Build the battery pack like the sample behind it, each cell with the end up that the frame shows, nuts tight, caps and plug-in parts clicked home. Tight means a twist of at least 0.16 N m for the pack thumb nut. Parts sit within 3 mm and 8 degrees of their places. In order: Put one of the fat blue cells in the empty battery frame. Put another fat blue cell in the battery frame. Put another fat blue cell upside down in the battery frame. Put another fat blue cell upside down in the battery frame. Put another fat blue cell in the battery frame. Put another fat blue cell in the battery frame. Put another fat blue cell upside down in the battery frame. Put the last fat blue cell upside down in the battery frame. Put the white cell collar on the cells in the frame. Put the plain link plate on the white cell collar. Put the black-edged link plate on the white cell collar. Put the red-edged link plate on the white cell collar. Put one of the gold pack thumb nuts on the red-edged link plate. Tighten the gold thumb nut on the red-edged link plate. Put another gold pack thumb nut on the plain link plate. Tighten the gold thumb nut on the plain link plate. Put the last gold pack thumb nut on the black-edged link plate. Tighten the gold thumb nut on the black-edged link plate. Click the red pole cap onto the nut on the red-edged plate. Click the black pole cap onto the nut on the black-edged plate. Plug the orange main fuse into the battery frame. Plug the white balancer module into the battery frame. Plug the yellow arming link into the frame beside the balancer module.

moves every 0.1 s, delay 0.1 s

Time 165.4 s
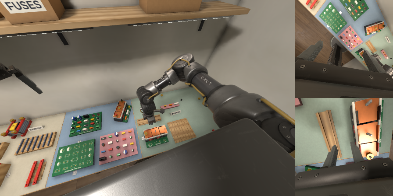C552 R503674336511599504531500405036e541571354 L396564298500600500565500576110e370485241 E480552

R520510551504483493500e504494502
R519510552504483494500e505500501
R519509552505483494500e508506500
R520510552505483494500e510510499
R520510551505484494500e509512498
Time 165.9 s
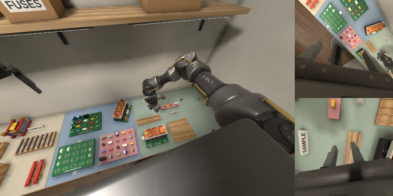C552 R514679364521597515559500419036e545571355 L396564299500600500565500576110e370484241 E480552

R520510551506484495500e510513498
R519509552506483495500e510512498
R518510552507482495500e511513497
R518510553507483496500e509513497
R518510552507483497500e509514497
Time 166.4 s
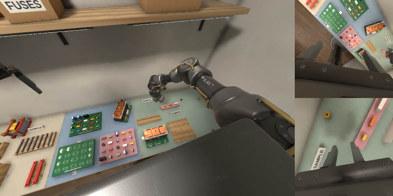C552 R524684391523592531580500440036e549577354 L396564298500600500565500576110e370485241 E480552

R516509548507484497500e508514496
R514508542506486497500e507515494
R510506531505490499500e504514496
R506505518503494500500e503510497
R502504507502497500500
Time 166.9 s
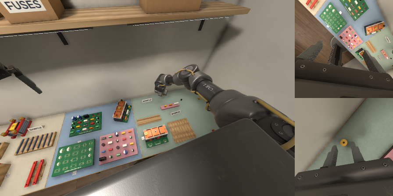C552 R533689414518587545593500463036e552585352 L396564298500600500565500576110e370484241 E480552

hold
R499500500
hold
R500501500
R500505500
R500510500
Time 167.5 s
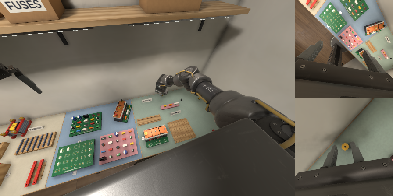C552 R533690417517587547594500465036e552586351 L396564299500600500565500576110e370485241 E480552

R500514499
R499516499
R500514500
R501510500
R500505500
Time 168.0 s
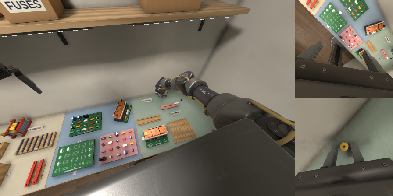C552 R534696417517587547594500465036e548592348 L396564298500600500565500576110e370484241 E480552

hold
R500500500
R500500500500500500464
hold
hold
hold
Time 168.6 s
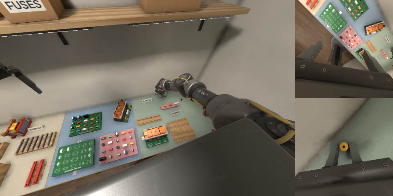C552 R533698417517587547594500465023e547594347 L396564299500600500565500576110e370485241 E480552

hold
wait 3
R500493500
R500486498500498500500
R497479490500489500500e534475512
R493476479500479500500e547469512
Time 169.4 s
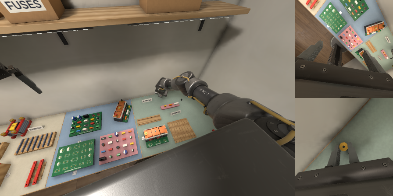C552 R533695416517587547594500466021e550591349 L396564298500600500565500576110e370484241 E480552

R491476470500470500500e555469508
R489481461499463500500e556476501
R488485456499459501500e557485494
R487487455500457501500e553492489
R486489455500457501500e543493489
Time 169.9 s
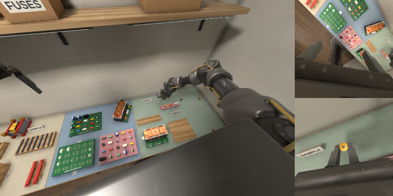C552 R528685400490587549598500520021e576578351 L396564299500600500565500576110e370485241 E480552

R486490455500457501500e537495488
R487490454500457500500e529495490
R488490452500457500500e525496490
R488490452499457500500e516494494
R490490451499456501500e510493497
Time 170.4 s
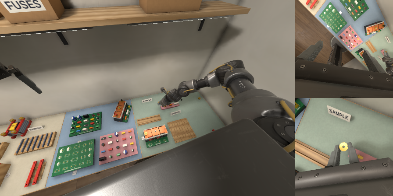C552 R521679376459587529556499583021e595575346 L396564298500600500565500576110e370484241 E480552

R490490452500457501500e505494499
R491491451500457500500e497493503
R492491451499457500500
R494490451499457499500e484494509
R494490451499457499500e480495510
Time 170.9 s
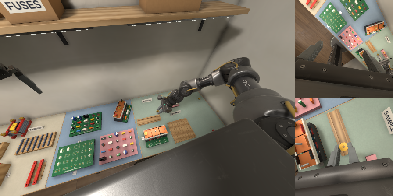C552 R516674351450587492482499598021e596571346 L396564299500600500565500576110e370485241 E480552

R494490452499457500500
R495490455499459500500
R496491458500461500500
R498493467500470500500
R499495478500480500500
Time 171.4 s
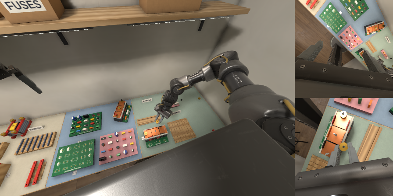C552 R514668327469587461420499561021e582567352 L396564299500600500565500576110e370484241 E480552

R500498489499490499500
hold
R500500500500499500500
hold
hold
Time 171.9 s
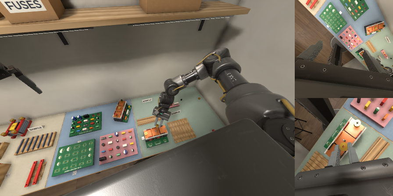C552 R513667321478587455410500544021e576566354 L396564299500600500565500576110e370485241 E480552

R499501498
R497503495
R496506492
R495508490
R496508490
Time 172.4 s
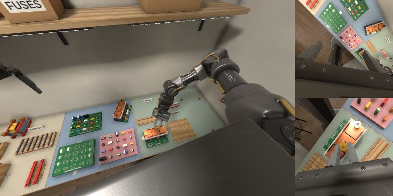C552 R512669320478587455410500544021e575567354 L396564299500600500565500576110e370485241 E480552

R496507492
R498507495
R499507498
R500509500
R500511500
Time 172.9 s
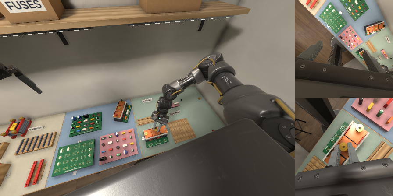C552 R511673316478587455410500544021e573571354 L396564299500600500565500576110e370485241 E480552

R501512500
R501511500
R500507501
hold
R500500500
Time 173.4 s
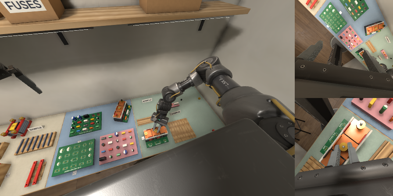C552 R511678316478587455410500544021e571575353 L396564298500600500565500576110e370485241 E480552

hold
R500500500500500500510
R500498500500500500507
R500496500
hold
R500498500
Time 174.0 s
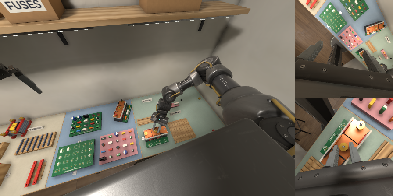C552 R511677316478587455410500544028e572574353 L396564298500600500565500576110e370485241 E480552

R500500499506495499500
R501501499513487497500e477489506
R501502499522479495500e464492506
R500502500528474494500e455499503
R499501500528474495500
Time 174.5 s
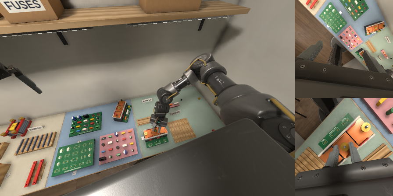C552 R511678316491596473403497523028e563572355 L396564298500600500565500576110e370484240 E480552

R499501500523478495472e456509497
R500500501515486497500
R500501500507494499500
hold
hold
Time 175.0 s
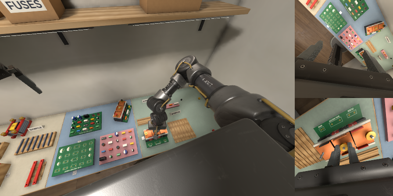C552 R511678316500600501400500495021e546574354 L396564299500600500565500576110e370485241 E480552

hold
hold
R500501500499517500500
R500501500499540500500
R500501500499554500500
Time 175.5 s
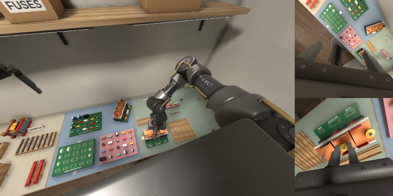C552 R511678316500600500401500512020e546574354 L396564299500600500565500576110e370485241 E480552

R500501500500558500500
R500501500500558500500
R500501500500558500500
R500501500500559500500
R500501500500558500500e506506499
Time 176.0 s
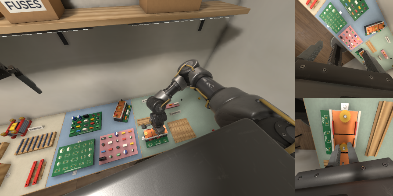C552 R511678316500600500460500592020e550579354 L396564299500600500565500576110e370485241 E480552

R500501500500558500500
R500501500500558500500
R500501500500559501500e506506498
R500501500500558501500
R500501500500558500500
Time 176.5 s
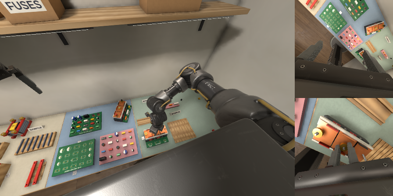C552 R511678316500600500560500580020e552582353 L396564299500600500565500576110e370485241 E480552

R500501500500558500500
R500501500500559500500
R500501500499558500500e503505498
R500501500499558500500
R500501500500558500500
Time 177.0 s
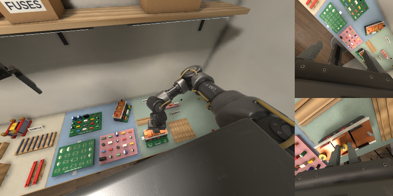C552 R511678317500600500599500487020e554585352 L396564299500600500565500576110e370484241 E480552

R500502500500558500500
R500502499500558500500e498498501
R500502500500558500500e496493503
R500502500500557500500
R500502500500558500500
